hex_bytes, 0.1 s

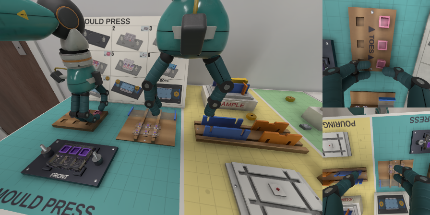R 39 123 182, 0 100 0, -99 0 14, 79, tips 0 -49 145, 12 47 147, -12 47 147. L -191 224 289, -1 100 0, 15 0 99, 22, tips 0 21 129, 12 -19 131, -12 -19 131. Base. Head -12 34. Camera 241, 0 57 82, 100 0 0

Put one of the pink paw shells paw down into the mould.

8008008008008008005EA80080080080080080080080080080C804803800800800D1A800800800800800800800800800800800800800800
